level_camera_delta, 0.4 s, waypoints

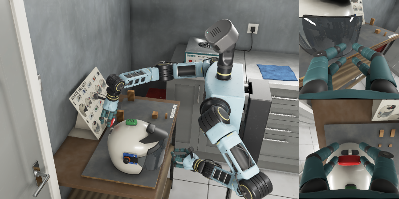R -200 927 1331, -22 97 5, 23 0 97, 41, tips 19 -29 131, 19 29 131, -19 33 131, -19 -34 132. L 136 1071 1235, -67 20 71, 72 -7 69, 12, tips 19 14 131, 19 -14 131, -19 -14 131, -19 14 131. Base. Camera 1189, 0 52 85, 100 -1 0

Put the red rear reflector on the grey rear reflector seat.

R500500500500500500501t500499501i500500500m500461486r500540485 L487482521511493521501t500500500i500500500m500500500r500500500 B500500500
